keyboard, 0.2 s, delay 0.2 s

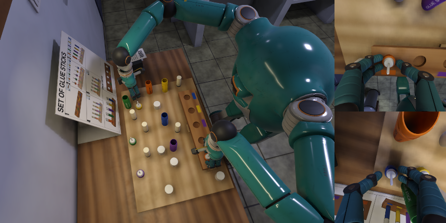R -181 745 524, 1 100 -1, 54 -1 -84, 35, tips 0 -27 145, 12 25 147, -12 25 147. L 152 728 206, -1 100 0, -22 0 98, 28, tips 0 21 145, 12 -24 147, -12 -23 146. Base. Camera 780, -1 87 49, 100 1 0

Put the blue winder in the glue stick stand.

R> x16 thumb 0 4 0 index 0 -3 0 middle 0 -3 0 L> z22
